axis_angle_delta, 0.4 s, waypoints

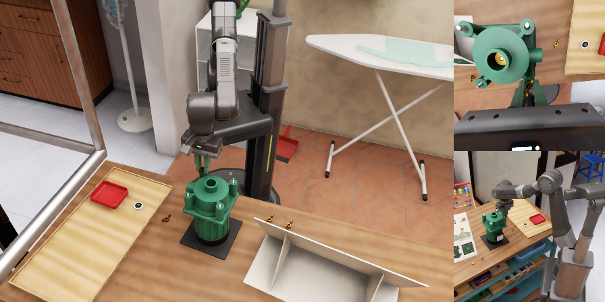R 301 444 239, 0 0 -100, 74 -67 0, 14. Base. Camera 552 1203 1037, -29 -68 -67, -92 38 2

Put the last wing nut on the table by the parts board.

position: 0.1 0.0 0.4; rotation: 0.11 -0.01 -0.99 0.6; gripper: 0.0
base: 0.0 0.0 0.0
